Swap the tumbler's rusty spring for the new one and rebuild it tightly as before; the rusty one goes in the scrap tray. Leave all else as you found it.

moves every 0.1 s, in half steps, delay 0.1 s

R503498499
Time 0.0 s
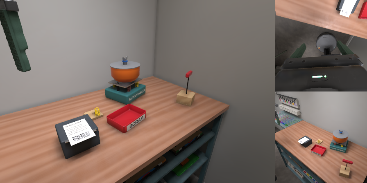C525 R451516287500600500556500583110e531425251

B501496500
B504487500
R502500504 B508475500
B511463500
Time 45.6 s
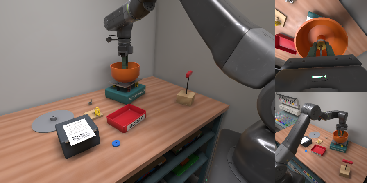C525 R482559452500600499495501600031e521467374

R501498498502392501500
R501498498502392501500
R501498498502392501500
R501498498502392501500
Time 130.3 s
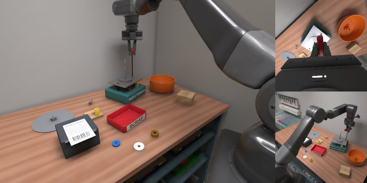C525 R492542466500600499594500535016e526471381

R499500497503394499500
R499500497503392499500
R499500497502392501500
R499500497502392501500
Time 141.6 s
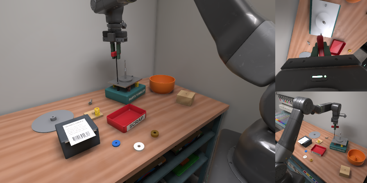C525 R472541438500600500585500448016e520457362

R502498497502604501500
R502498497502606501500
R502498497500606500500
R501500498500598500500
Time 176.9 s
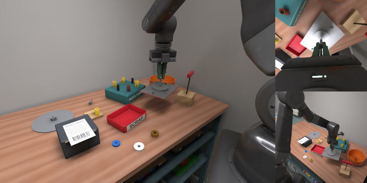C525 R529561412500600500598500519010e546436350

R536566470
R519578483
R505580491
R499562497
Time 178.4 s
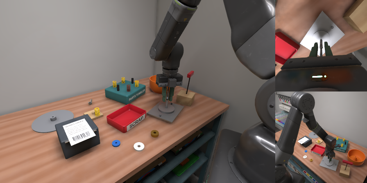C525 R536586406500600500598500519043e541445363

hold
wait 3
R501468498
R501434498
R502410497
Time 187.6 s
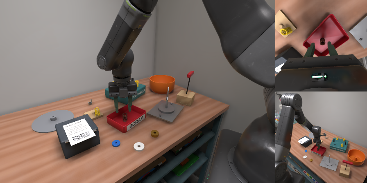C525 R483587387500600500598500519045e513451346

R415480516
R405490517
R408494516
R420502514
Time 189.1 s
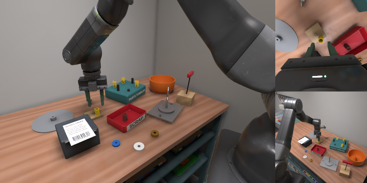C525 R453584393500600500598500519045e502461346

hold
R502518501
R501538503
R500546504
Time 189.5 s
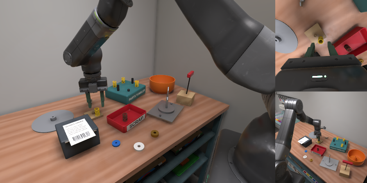C525 R453589393500600500598500519045e500464347

R500542504
R499524502
hold
R501498498
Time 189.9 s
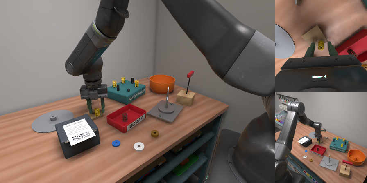C525 R453594394500600500598500519045e498468349

R503498499500500500460
R503500499500500500460
R503498499500500500460
R501498498
R501498498502500501469
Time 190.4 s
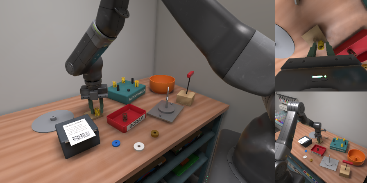C525 R453595394500600500598500519021e498468349

hold
R501498498500500500500
hold
hold
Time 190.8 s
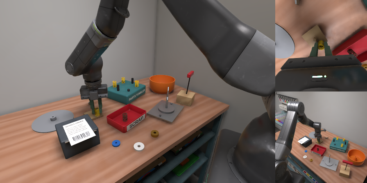C525 R453594394500600500598500519021e498468349

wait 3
R502476501
R503450502
R512434511
R523432525
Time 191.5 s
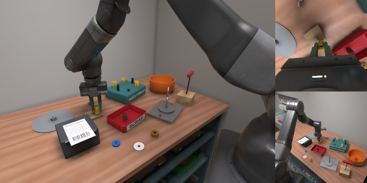C525 R453589394500600500598500519021e500465348

R537440544
R550448561
R559458570
R562468572
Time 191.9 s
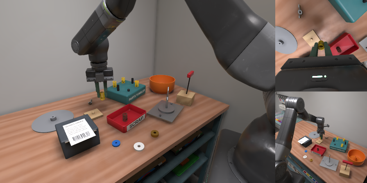C525 R461576403500600500598500519021e508458350

R563476575
R564482578
R565488576
R561492574
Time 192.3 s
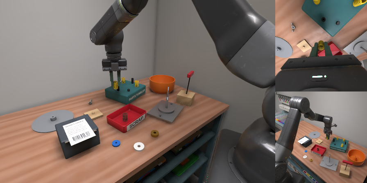C525 R476570423500600500598500519021e518457361

R555496566
R544498553
R525498528
hold
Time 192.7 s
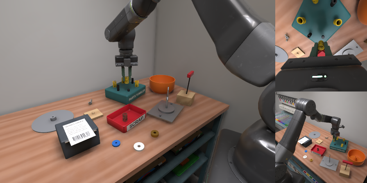C525 R486570435500600500598500519021e522459367

hold
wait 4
R500498496
hold
hold
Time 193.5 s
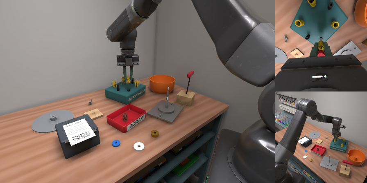C525 R487570436500600500598500519021e522459367

hold
R501506498
R501516498
R501534498
R501550498
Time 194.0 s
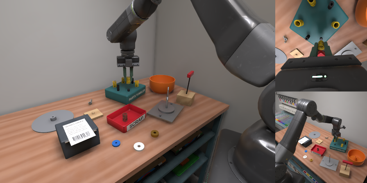C525 R487572436500600500598500519021e521461369

R501550498
R501536498
R502518497
hold
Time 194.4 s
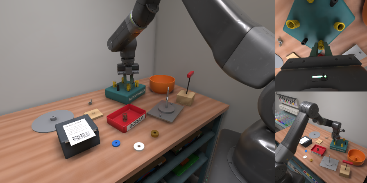C525 R487582436500600500598500519021e519465371

hold
hold
R501498498500500500524
hold
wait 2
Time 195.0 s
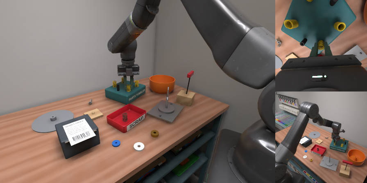C525 R487583436500600500598500519021e519465371

hold
hold
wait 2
R499470497
R502442497
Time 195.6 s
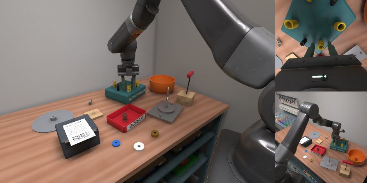C525 R487582436500600500598500519045e520464371

R517434487
R536444477
R559456462
R576468451
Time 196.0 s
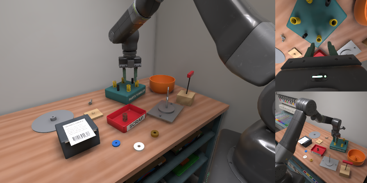C525 R493569433500600500598500519045e527454364

R584476446
R584482446
R585486445
R585490445
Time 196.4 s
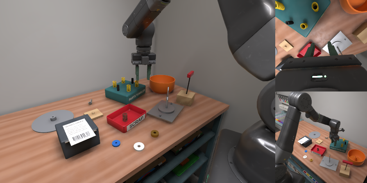C525 R509565423500600500598500519045e535445358

R585494445
R584496446
R573496452
R560498460
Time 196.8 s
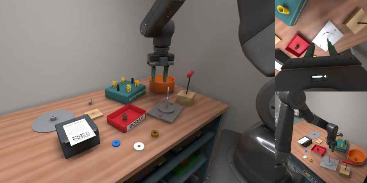C525 R529563410500600500598500519045e547435349

R533498478
R511498493
hold
hold
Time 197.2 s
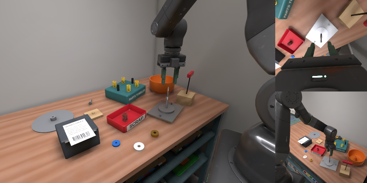C525 R536563406500600500598500519045e550434347

hold
R501524498
R501550498
R500568500
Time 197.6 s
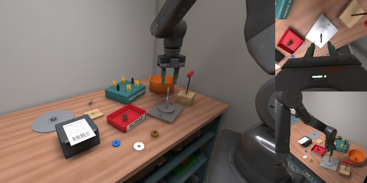C525 R536565406500600500598500519045e549435349

R501578498
R501572498
R501556498
R501530498
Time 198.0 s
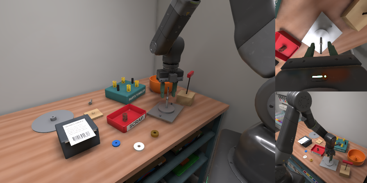C525 R536583406500600500598500519045e542445362

hold
hold
R500496496500500500460
R500498496500500500460
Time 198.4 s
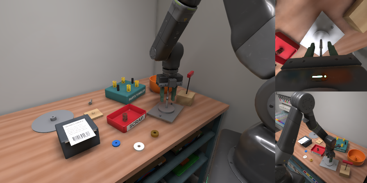C525 R536585406500600500598500519045e541445363

R501498498500500500460
hold
hold
R499500497502500501477
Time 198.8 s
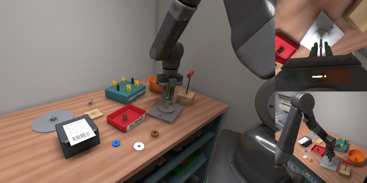C525 R536585406500600500598500519013e541445363

hold
hold
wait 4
R501472498
R501444498
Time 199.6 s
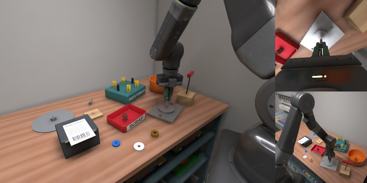C525 R536585406500600500598500519010e541445363

R501424498
R497414501
R483418513
R464432528
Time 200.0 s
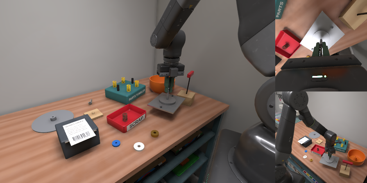C525 R535569407500600500598500519010e548436351

R444448546
R432460558
R425470563
R422478564
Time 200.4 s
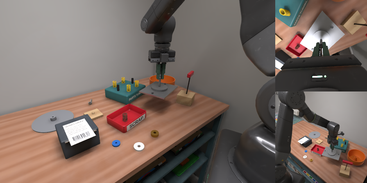C525 R522559418500600500598500519010e543439353

R422484564
R422490564
R425492563
R423496562
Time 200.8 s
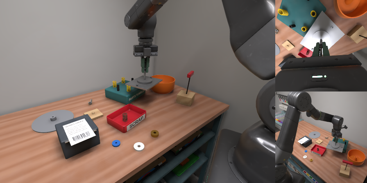C525 R507556431500600500598500519010e536446360

R422496564
R425498563
R434500555
R446500543
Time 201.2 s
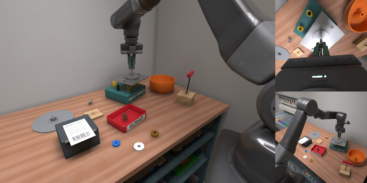C525 R490557446500600500598500519010e526459369

R470498524
hold
hold
hold
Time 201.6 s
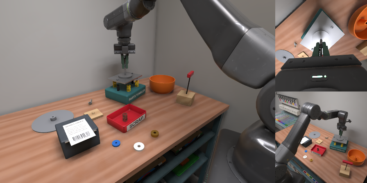C525 R482558452500600500598500519010e521466374

R499502497
R499512497
R500520496
R502522497
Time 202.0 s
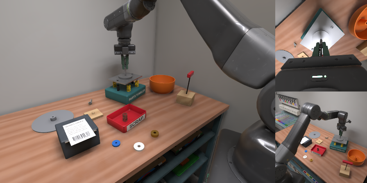C525 R482560452500600500598500519010e521467374

R502512497
hold
hold
R499500497500500500535
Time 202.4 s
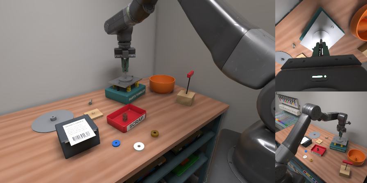C525 R482563452500600500598500519010e520468375

hold
hold
hold
hold
R502498497
